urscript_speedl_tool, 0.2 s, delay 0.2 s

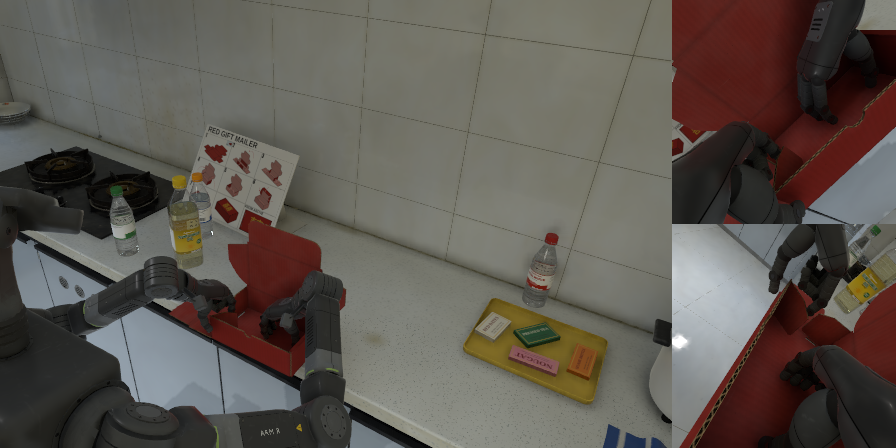R -99 884 938, 0 100 1, -84 -1 55, 68, tips 15 5 125, 21 87 126, 4 89 125, -12 90 122, -28 92 108. L -248 847 961, 6 100 7, -66 9 -75, 29, tips 15 -17 124, 15 -78 125, 6 -43 74, -10 -40 66, -21 -39 60. Base. Camera 1702, 2 51 86, 100 -4 0

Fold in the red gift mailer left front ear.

speedl(in_tool([0.000, 0.002, 0.000, 0.00, 0.00, 0.00]), a=5) # right
rq_move(69) # right
set_thumb([0.000, 0.000, 0.000]) # right
set_index([0.000, 0.000, 0.000]) # right
set_middle([0.000, 0.000, 0.000]) # right
set_ring([0.000, 0.000, 0.000]) # right
set_little([0.000, 0.000, 0.000]) # right
speedl(in_tool([-0.002, 0.000, 0.000, 0.00, 0.00, 0.00]), a=5) # left
rq_move(178) # left
set_thumb([0.000, 0.000, 0.000]) # left
set_index([0.000, 0.000, 0.000]) # left
set_middle([0.000, 0.000, 0.000]) # left
set_ring([0.000, 0.000, 0.000]) # left
set_little([0.000, 0.000, 0.000]) # left
set_base([0.000, 0.000, 0.00])
